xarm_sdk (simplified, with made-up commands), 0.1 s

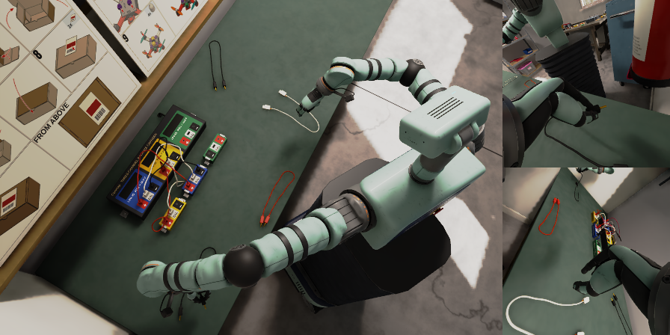R 425 39 143, 9 0 -100, 0 100 0, 10, tips 12 23 105, 13 56 106, 6 36 62. L 78 636 93, -42 6 -90, 13 99 1, 2, tips 13 -28 104, 13 -47 106, 6 -38 53. Base. Camera -11 638 1333, 28 -26 -93, -53 -85 8
right.set_servo_cartesian([425.4, 38.7, 143.4, 180.0, 4.9, -179.9])
right.set_gripper_position(108)
right.move_thumb(12.5, 23.1, 104.6)
right.move_index(12.7, 55.5, 105.7)
right.move_middle(5.5, 36.3, 62.4)
left.set_servo_cartesian([77.9, 635.8, 92.9, 179.6, -25.2, 172.8])
left.set_gripper_position(18)
left.move_thumb(13.2, -28.0, 104.3)
left.move_index(13.4, -47.2, 105.5)
left.move_middle(5.6, -37.5, 53.0)
base.move(0.0, 0.0, 0.0)

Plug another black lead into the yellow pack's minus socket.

right.set_servo_cartesian([425.5, 38.7, 143.4, 180.1, 5.0, -179.9])
right.set_gripper_position(112)
right.move_thumb(12.0, 22.7, 105.2)
right.move_index(12.6, 55.6, 105.8)
right.move_middle(5.5, 36.2, 62.2)
left.set_servo_cartesian([102.9, 624.6, 102.4, 180.1, -16.8, 177.0])
left.set_gripper_position(0)
left.move_thumb(15.3, -45.5, 98.3)
left.move_index(16.3, -30.4, 98.7)
left.move_middle(5.5, -37.0, 53.5)
